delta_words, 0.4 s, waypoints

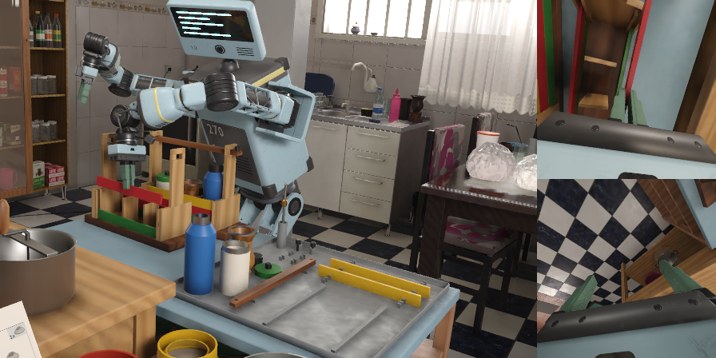R -669 261 2141, -22 97 -9, 38 0 -93, 110. L -391 458 1697, 12 95 -28, -58 -16 -80, 7. Base. Camera 1397, 2 23 97, 100 -7 0

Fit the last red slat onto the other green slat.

R right 0 tipaway 0 L down 15 tipaway 0 close 7 B500500500
